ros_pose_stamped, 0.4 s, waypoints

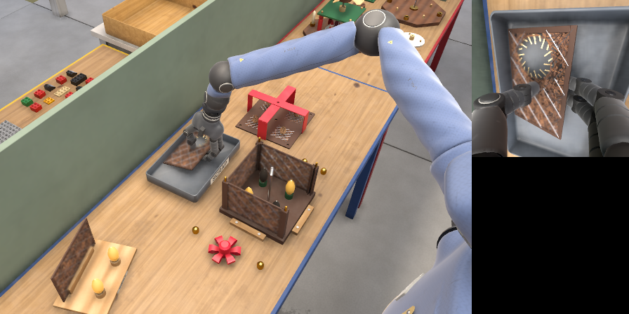R 938 -322 37, 25 4 -97, -96 -15 -26, 35, tips 0 -30 177, 15 28 179, -15 28 178. Base. Camera 172 504 1161, 41 -56 -72, -79 -61 2
pose: {position: {x: 0.9379, y: -0.3216, z: 0.0374}, orientation: {x: -0.753, y: 0.645, z: -0.083, w: 0.100}}
gripper: {position: 0.0350}
thumb: {thumb_x: 0.0000, thumb_y: -0.0297, thumb_z: 0.1768}
index: {index_x: 0.0152, index_y: 0.0279, index_z: 0.1786}
middle: {middle_x: -0.0152, middle_y: 0.0277, middle_z: 0.1784}
base: {forward: 0.0000, left: 0.0000, turn_left: 0.000}

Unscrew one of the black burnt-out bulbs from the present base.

pose: {position: {x: 0.9199, y: -0.3229, z: 0.0374}, orientation: {x: -0.753, y: 0.645, z: -0.082, w: 0.098}}
gripper: {position: 0.0349}
thumb: {thumb_x: 0.0000, thumb_y: -0.0290, thumb_z: 0.1767}
index: {index_x: 0.0152, index_y: 0.0279, index_z: 0.1785}
middle: {middle_x: -0.0152, middle_y: 0.0277, middle_z: 0.1783}
base: {forward: 0.0000, left: 0.0007, turn_left: 0.000}
